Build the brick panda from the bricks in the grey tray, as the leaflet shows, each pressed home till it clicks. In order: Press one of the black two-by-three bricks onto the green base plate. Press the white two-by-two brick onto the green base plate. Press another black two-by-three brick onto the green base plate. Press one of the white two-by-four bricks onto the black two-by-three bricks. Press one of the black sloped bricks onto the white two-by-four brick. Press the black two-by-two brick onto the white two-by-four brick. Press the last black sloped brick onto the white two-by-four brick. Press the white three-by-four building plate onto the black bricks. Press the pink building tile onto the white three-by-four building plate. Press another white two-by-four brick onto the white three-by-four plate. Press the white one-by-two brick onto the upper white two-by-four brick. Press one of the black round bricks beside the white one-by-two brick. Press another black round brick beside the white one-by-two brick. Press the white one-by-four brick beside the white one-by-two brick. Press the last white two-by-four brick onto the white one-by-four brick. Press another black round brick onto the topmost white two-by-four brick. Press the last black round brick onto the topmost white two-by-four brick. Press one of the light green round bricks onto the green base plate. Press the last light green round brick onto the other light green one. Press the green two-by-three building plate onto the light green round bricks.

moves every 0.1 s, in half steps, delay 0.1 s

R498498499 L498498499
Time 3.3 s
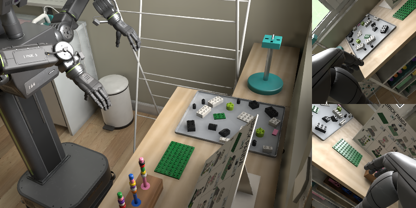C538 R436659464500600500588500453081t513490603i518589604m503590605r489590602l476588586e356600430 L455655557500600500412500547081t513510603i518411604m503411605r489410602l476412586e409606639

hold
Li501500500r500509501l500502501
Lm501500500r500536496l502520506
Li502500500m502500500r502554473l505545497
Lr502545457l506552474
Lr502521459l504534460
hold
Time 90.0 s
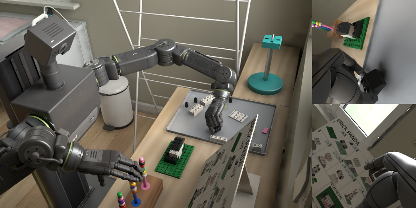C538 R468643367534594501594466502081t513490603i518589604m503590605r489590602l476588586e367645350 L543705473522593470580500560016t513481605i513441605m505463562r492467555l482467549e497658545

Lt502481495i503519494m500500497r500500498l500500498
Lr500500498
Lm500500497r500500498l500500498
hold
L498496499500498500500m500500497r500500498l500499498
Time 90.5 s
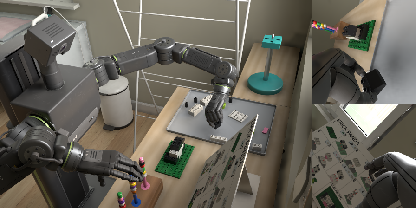C538 R468643367534594501594466502081t513490603i518589604m503590605r489590602l476588586e367645350 L543701473522593470580500560016t513481604i514442605m505463557r492467551l482467546e497657545

L496486499500494500500e497486503
L493472495500486500500
L486464491500474500500m500499498r500499498l500499498
L477462486500464500500
L471464481500456500500
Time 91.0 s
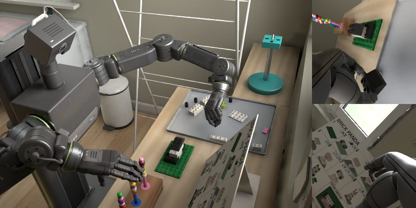C538 R468643367534594501594466502081t513490603i518589604m503590605r489590602l476588586e367645350 L542697472525593473574500568016t513481604i514442605m505463554r492466549l482466544e496654547

L467468478498452499500
L464472475497452501500r500499499
L463474472497452501500e481468523
L463478472499452502500
L461480472499452502500
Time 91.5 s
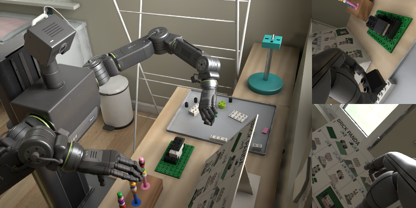C538 R468643367534594501594466502081t513490603i518589604m503590605r489590602l476588586e367645350 L536690467533593483546500589016t513481604i514442605m505462553r492465547l482465543e492649554

L461482472498452499500r499499500
L459484471498452499500
L459486471498450499500e488444487
L460486469499450502500
L460488469499450502500
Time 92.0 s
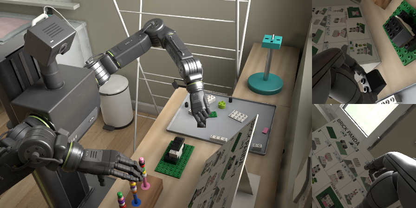C538 R468643367534594501594466502081t513490603i518589604m503590605r489590602l476588586e367645350 L528687461537593495511500599016t513481604i514442605m505462553r491464547l482465543e489640555

L460490469497452501500
L460492469497452501500e501464462
L460492469497452501500e505472455
L462492470499450502500e508474448
L462492470500450500500e505468438
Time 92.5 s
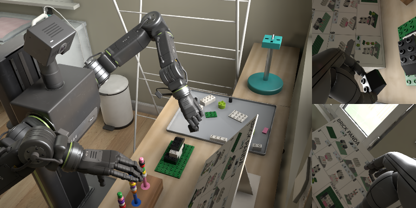C538 R468643367534594501594466502081t513490603i518589604m503590605r489590602l476588586e367645350 L520686455536593508476501597016t513481604i514442605m505462553r491464547l482465543e488629547

L462494470498450499500e503466431
L460496469498450499500e500464426
L460498469498450499500e498466421
L459500471500450500500e494466415
L462500470500452500500t503481495e485462410
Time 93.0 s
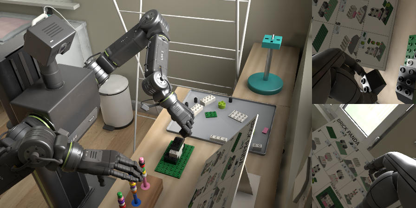C538 R468643367534594501594466502081t513490603i518589604m503590605r489590602l476588586e367645350 L512685449531593519446501584016t513481604i514442605m505462553r491464547l482465543e489622533

L462502470500452500500e479462408
L462504470498452499500e466456403
L461508472498452499500e455454399
L464514475498454499500e457466405
L467520478500458500500e470484415
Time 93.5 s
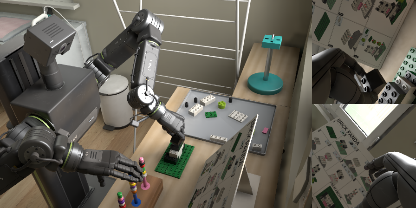C538 R468643367534594501594466502081t513490603i518589604m503590605r489590602l476588586e367645350 L503686442522593529418502557016t514481604i514442605m505462553r491464547l482465543e483613513

L477528486500472500500
L488528492
L496526499
L497516501
L499508502
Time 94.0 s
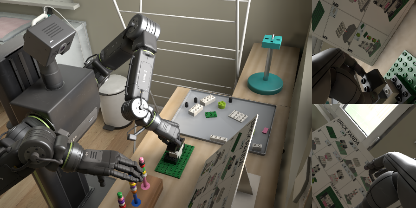C538 R468643367534594501594466502081t513490603i518589604m503590605r489590602l476588586e367645350 L500692439517593532410502543016t514481604i514442605m505462553r491464547l482465543e480612501

hold
hold
hold
L500502506
L501504509502502501500
L501512509
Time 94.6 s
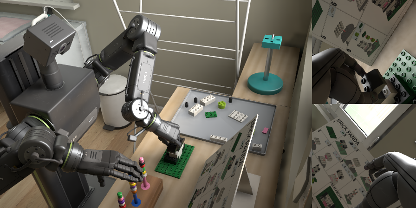C538 R468643367534594501594466502081t513490603i518589604m503590605r489590602l476588586e367645350 L500692439517593532410502543016t514481604i514442605m505462553r491464547l482465543e480613501

L500518506
L501522504
L501520504
L501516504
L499510504
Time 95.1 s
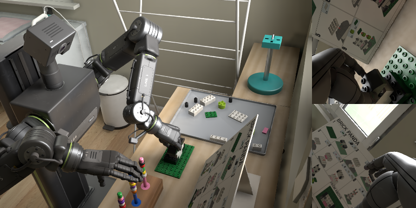C538 R468643367534594501594466502081t513490603i518589604m503590605r489590602l476588586e367645350 L500696440517593533410501544016t514481604i514442605m505462553r491464547l482465543e481615500

L499508504
L499506502
L499508502
L499506502
L501506504
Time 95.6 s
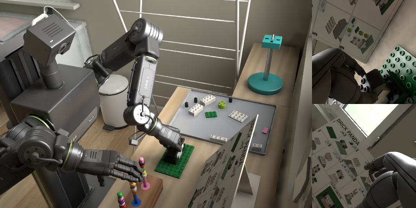C538 R468643367534594501594466502081t513490603i518589604m503590605r489590602l476588586e367645350 L500698440517593533410501544016t514481604i514442605m505462553r491464547l482465543e482616500

hold
hold
hold
L501506503t502477493i502521493
L501510504t503471490i504527489
L501512504t503470489i504528488
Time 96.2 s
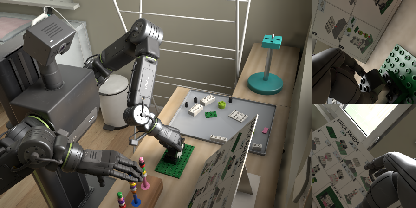C538 R468643367534594501594466502081t513490603i518589604m503590605r489590602l476588586e367645350 L500699440517593533410501544016t513481604i513443605m505462553r491464547l482465543e482616499

L501512504
L501512504
L501512504i504529488
hold
hold
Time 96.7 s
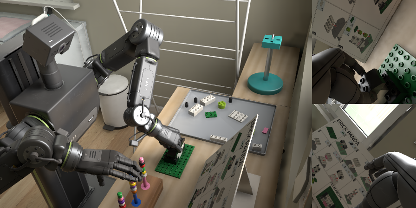C538 R467643367534594501594466502081t513490603i518589604m503590605r489590602l476588586e367645350 L500699440517593533410502544015t513480604i514442605m505462553r491464547l482465543e483616499

hold
L501506504t503477493i504522492
L501502504t501492498i501508498
L501500504t500501500i500499500e496496499
Lt500501500i500499500e496496499
Lt500501500i500498500
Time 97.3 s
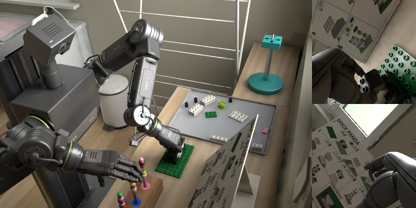C538 R468643367534594501594466502081t513490603i518589604m503590605r489590602l476588586e367645350 L500699440517593533410501544018t512482604i512441605m505462553r491464547l482465543e482616499

L499498504t500502500i500498500
L499488502t500506500i500495500m500500501r500500501l500500501
L499474502t500508500i500492500m500501505r500501504l501502502
L499458502t500505500i500494500m500500505r500501503l500502504
L499448502m500500505r500501505l500501503
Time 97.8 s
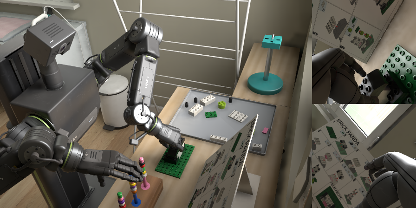C538 R468643367534594501594466502081t513490603i518589604m503590605r489590602l476588586e367645350 L500697440517593533410501544027t512488604i512434605m505463556r491465549l482466544e482615500

L499458502m500500505r500501504l500500502
Lr500501504l501500501
Lm500501503r500500502l501500501
Lr500500502l500500501
Lm500500501r500500501l500500501
Ll500500501
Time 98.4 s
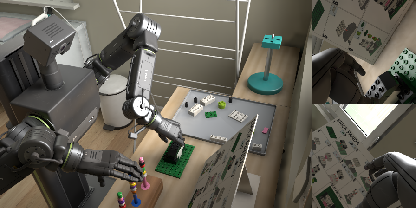C538 R468643367534594501594466502081t513490603i518589604m503590605r489590602l476588586e367645350 L500691440517593533410501544029t512489604i512433605m505464562r491466555l482467548e480613503

Lt500502501i500497501
Lt500508501i500490501
Lt501516500i501483500l501500501
Lt501518498i501483498
Li501488498
Lt500507498l500500501
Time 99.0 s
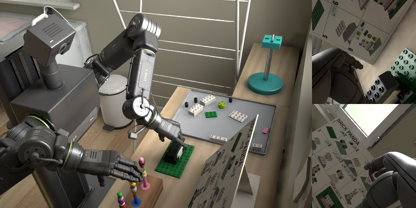C538 R468643367534594501594466502081t513490603i518589604m503590605r489590602l476588586e367645350 L500691440517593533410501544054t513506604i513414605m505463562r491466556l482467549e480613503

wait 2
Lt500501500
Lt500497501i500504501
L506492508497498501500t500491499i500511498
L514484515497496501500t500486495i500516491
L538478532495486502500t500486492i499511493e498488531
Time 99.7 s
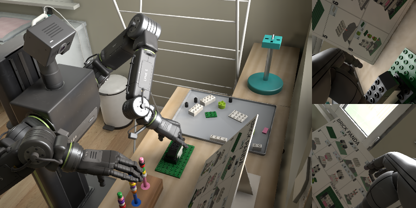C538 R468643367534594501594466502081t513490603i518589604m503590605r489590602l476588586e367645350 L501691440517593533410501544055t513507604i513416605m505463562r491466556l482467550e480613503

L561480551493472502500t500487499i500507501m500500499r500500499l500500499e490482535
L581484566489460502500t500500498i500500497m500500499r501500500l501500500e496488541
L591490574486454504500t500499498i501501499m500501500r500499500e509502546
L594496577486452504500t500492496i501509496m500500499r500500499l500500499e520514547
L596502578487452502500t500502497i500499497m500500501r499500500l500500501e523520544
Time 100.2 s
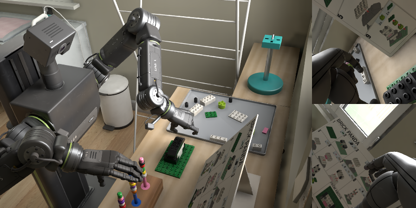C538 R468643367534594501594466502081t513490603i518589604m503590605r489590602l476588586e367645350 L511688449510595530404501528034t513493599i513429599m505463562r492466555l482467550e480610511

L594506577487452502500t500500501i500502499m500499500l499500500e522524540
L594508577485452499500t500507500i499494499m500500501r500500501l500500501
L592510577486452497500t500499500i500501500
L594512577486452497500t500491498i500508498m500500498r500500498l501500498
L592516577487452495500t501484497i502515496m500500497
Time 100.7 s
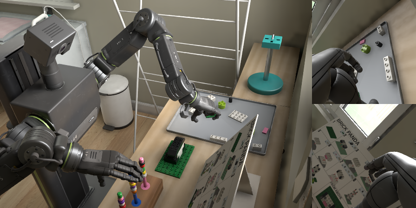C538 R468643367534594501594466502081t513490603i518589604m503590605r489590602l476588586e367645350 L533689466498598520401500489035t513494597i513429596m505463562r492466556l482467550e485615521

L592520577487452495500t500502498i500496500m500500501r500500501l501500500
L590524576487452494500m500500502r500500501l500500501
L588528575487452494500t499511499
L586532575488452492500i499496500l500500501
L585538572488452492500
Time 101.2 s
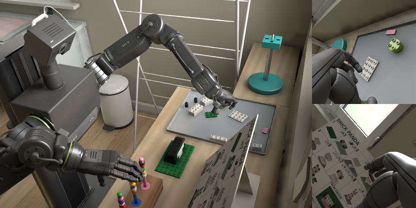C538 R468643367534594501594466502081t513490603i518589604m503590605r489590602l476588586e367645350 L553693481495599509411500455033t513492594i513429595m505463562r492466555l482467550e491624526

L575548564489456490500
L564556554491462490500
L543556536494474492500
L521548518
L506532506e512528496
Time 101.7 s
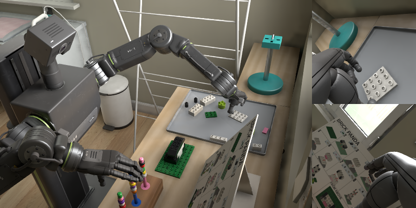C538 R468643367534594501594466502081t513490603i518589604m503590605r489590602l476588586e367645350 L567702493499600501427499431036t512494594i512428595m505463563r492466555l482467550e496635525

Le506516500
hold
hold
L500514500
L501528498e510526497
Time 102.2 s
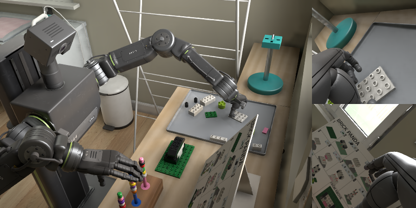C538 R468643367534594501594466502081t513490603i518589604m503590605r489590602l476588586e367645350 L569708495500600500430500429036t512494594i512428595m505463563r492466555l482467550e497638525

L500538500e511534500
L497536501e509532503
L497524501
hold
Lt501500500
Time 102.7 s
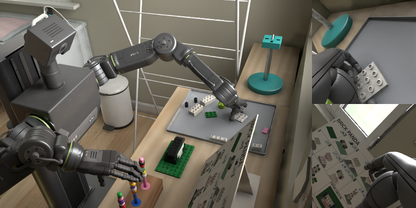C538 R468643367534594501594466502081t513490603i518589604m503590605r489590602l476588586e367645350 L569713494501600500430501429036t512494593i512428595m505463563r492466555l482467550e499643525

hold
Lt501500501
Lt501497498i501503497
Lt501494497i501505497
Li501506498
Li500505499
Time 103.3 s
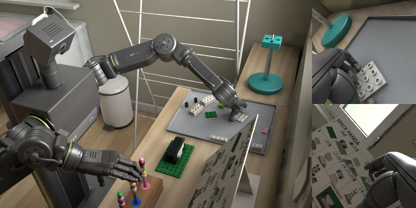C538 R467643367534594501594466502081t513490603i518589604m503590605r489590602l476588586e367645350 L569714494500600500430500429032t513491591i513430592m505463563r492466555l482467550e499643525

Li500501500
Lt500496500i501504500m500500499l500500499
Lt500492499i501508498m500500497r500500498l500500498
Lt500489498i501511497l501500498
L499500502m500500497r500500497l501500498
L499494502t500489498i501511498m500500497l501500498
L499486502r500500498
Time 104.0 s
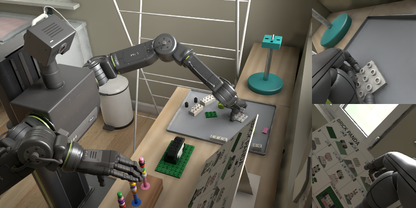C538 R468643367534594501594466502081t513490603i518589604m503590605r489590602l476588586e367645350 L569714494500600500430500429027t513487590i513432591m505463560r492466553l482467548e499643525

L499478502m500500497r500500498l500500498
L497470501t501490498r500500498
L497458501
L497450501m500500498r500500498l500499498
L499458502
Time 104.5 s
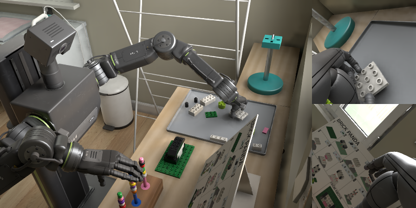C538 R468643367534594501594466502081t513490603i518589604m503590605r489590602l476588586e367645350 L569709494500600500430500429026t513487591i513433591m505463556r492467550l482467546e498641526

hold
Lm500499498r500499499l500499499
hold
hold
L494484498500502500500
L486470493500506500500i502511497r500499499l500499499
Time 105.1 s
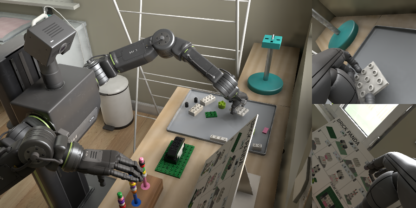C538 R468643367534594501594466502081t513490603i518589604m503590605r489590602l476588586e367645350 L569705494500600500430500429027t513487591i513433591m505462553r492466548l482465544e498639527

L465454479500518500500
L444448466498532499500e477452530
L425448453498542499500
L415454445498546499500t500490497r499499499
L408464441499548502500
